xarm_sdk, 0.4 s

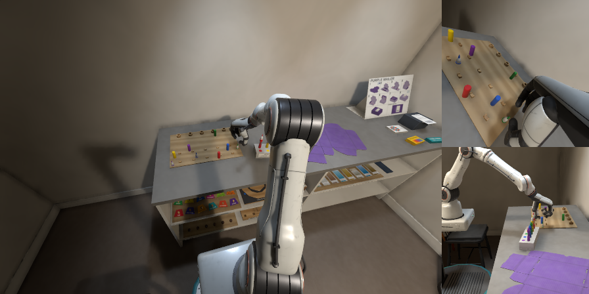R 713 -144 865, 0 -1 -100, 94 34 0, 18, tips 24 39 155, 24 95 157, 9 62 105, -14 57 94, -31 56 85. Base. Camera 22 136 1519, 70 -17 -69, -24 -97 0
arm.set_servo_cartesian([712.6, -143.7, 865.0, 179.9, 0.5, 110.0])
arm.set_gripper_position(114)
arm.move_thumb(24.2, 38.8, 154.7)
arm.move_index(23.9, 94.8, 157.0)
arm.move_middle(9.2, 62.0, 105.0)
arm.move_ring(-13.9, 57.1, 93.6)
arm.move_little(-30.5, 55.9, 84.9)
base.move(0.0, 0.0, 0.0)

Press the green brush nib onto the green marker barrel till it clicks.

arm.set_servo_cartesian([713.5, -144.0, 852.1, 179.9, 0.5, 110.0])
arm.set_gripper_position(66)
arm.move_thumb(24.2, 43.8, 154.7)
arm.move_index(24.9, 88.8, 157.0)
arm.move_middle(9.2, 62.0, 104.1)
arm.move_ring(-14.0, 57.1, 93.6)
arm.move_little(-30.0, 55.9, 84.5)
base.move(0.1, -0.1, 0.0)
